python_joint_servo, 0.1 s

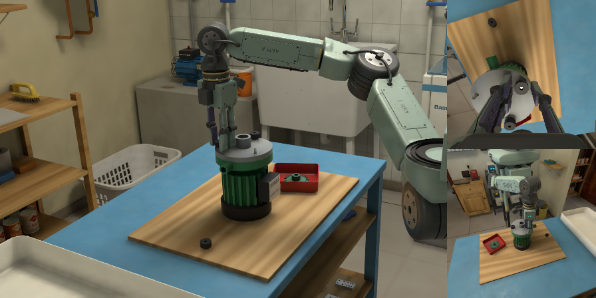R joints 62 116 -83 77 -65 102 131, 746 -183 204, 0 0 -100, 93 -37 0, 35. Torso joints 581. Base. Camera 170 943 676, 42 -83 -37, -90 -43 -6
arm.servo_j([1.088, 2.033, -1.455, 1.352, -1.135, 1.772, 2.282])
arm.gripper.move(0.035)
torso.move(0.581)
base.move(0.000, 0.000, 0.000)

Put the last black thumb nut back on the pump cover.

arm.servo_j([1.087, 2.035, -1.454, 1.348, -1.133, 1.775, 2.280])
